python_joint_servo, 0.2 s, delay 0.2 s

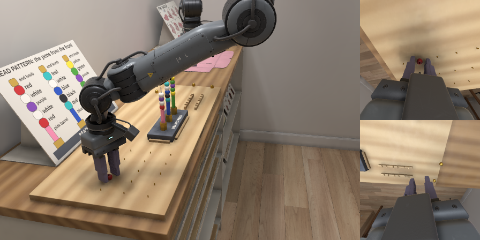R joints -2 48 -27 101 -70 -46 89, 300 -333 149, 0 0 -100, 22 -98 0, 26. L joints 2 -3 10 68 9 -69 -46, 403 295 36, 0 0 -100, -46 -89 0, 27. Torso joints 745. Base. Camera 65 935 502, 21 -88 -42, -98 -21 -4
right.servo_j([-0.029, 0.843, -0.471, 1.758, -1.223, -0.808, 1.562])
right.gripper.move(0.026)
left.servo_j([0.033, -0.052, 0.176, 1.191, 0.164, -1.211, -0.808])
left.gripper.move(0.027)
torso.move(0.745)
base.move(0.000, 0.000, 0.000)

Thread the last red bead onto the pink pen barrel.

left.servo_j([0.040, -0.052, 0.180, 1.167, 0.159, -1.192, -0.806])
left.gripper.move(0.012)
